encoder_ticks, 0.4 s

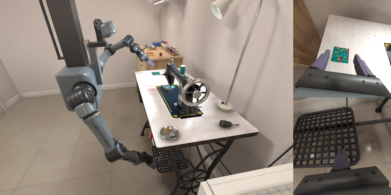R joints 25 25 -88 55 19 -23 -105, 484 -201 151, 68 7 -73, 9 -100 -1, 1. L joints 128 69 -96 121 -78 -8 -42, 532 333 859, 71 -4 -70, -6 -100 0, 75. Torso joints 33. Base. Camera 276 -932 1238, 13 86 -50, 98 -17 -3
2327,2335,1051,2670,2260,1783,857,1,3499,2836,958,3422,1157,1958,1572,75,33,0,0,2048

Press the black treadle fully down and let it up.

2326,2334,1051,2667,2254,1782,857,5,3501,2837,958,3422,1156,1959,1571,75,32,0,0,2048
